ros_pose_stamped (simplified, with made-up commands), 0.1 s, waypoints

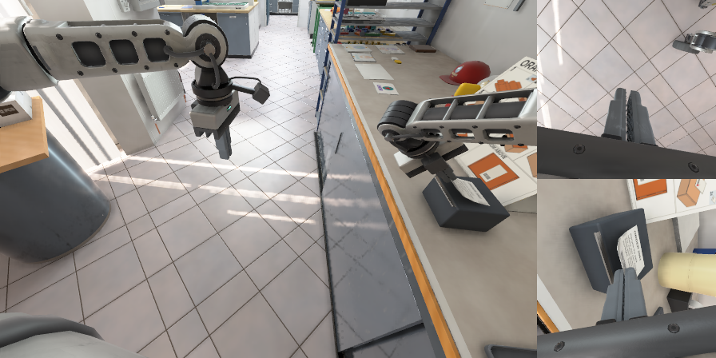R 549 -300 123, 10 -78 -62, 8 -61 79, 0. L 447 203 172, 0 0 -100, -100 0 0, 4. Base. Head 14 46. Camera 118 20 458, 68 17 -72, 25 -97 0
right_pose: {position: {x: 0.5487, y: -0.2997, z: 0.1228}, orientation: {x: 0.898, y: 0.055, z: 0.027, w: 0.436}}
right_gripper: {position: 0.0001}
left_pose: {position: {x: 0.4471, y: 0.2027, z: 0.1720}, orientation: {x: 0.706, y: -0.708, z: 0.001, w: 0.001}}
left_gripper: {position: 0.0040}
base: {forward: 0.0000, left: 0.0000, turn_left: 0.000}
head: {pan: 0.249, tilt: 0.798}

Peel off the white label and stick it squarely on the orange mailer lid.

right_pose: {position: {x: 0.5472, y: -0.2813, z: 0.1800}, orientation: {x: 0.897, y: 0.053, z: 0.025, w: 0.439}}
right_gripper: {position: 0.0000}
left_pose: {position: {x: 0.4475, y: 0.2024, z: 0.1716}, orientation: {x: 0.707, y: -0.708, z: 0.000, w: 0.003}}
left_gripper: {position: 0.0070}
base: {forward: -0.0001, left: 0.0001, turn_left: 0.000}
head: {pan: 0.242, tilt: 0.797}
